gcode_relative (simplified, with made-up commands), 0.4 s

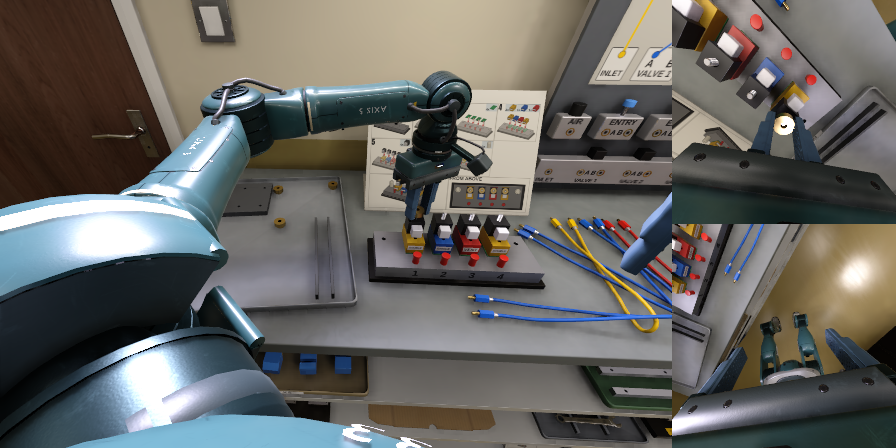R 349 -51 1206, 0 0 -100, 0 -100 0, 110. L 511 266 1022, 0 0 -100, -95 30 0, 25. Base. Head 46 40. Camera 89 61 1356, 54 55 -64, 72 -70 0

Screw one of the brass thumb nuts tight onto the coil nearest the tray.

T2 G91 G1 X0.2 Y-0.5 Z-0.1 A0.0 B0.0 C-48.2 S15.3
